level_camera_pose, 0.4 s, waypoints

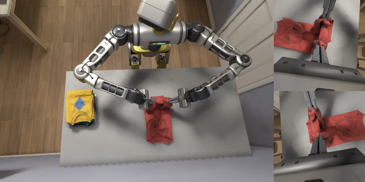R 128 956 189, 58 82 3, 5 0 -100, 3. L 254 955 195, -57 82 -3, -5 1 100, 4. Base. Camera 1902, 4 96 26, 100 -4 0
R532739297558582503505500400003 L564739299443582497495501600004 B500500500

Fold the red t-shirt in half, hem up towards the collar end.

R533735286558582500505496400002 L564735288443582493495505600002
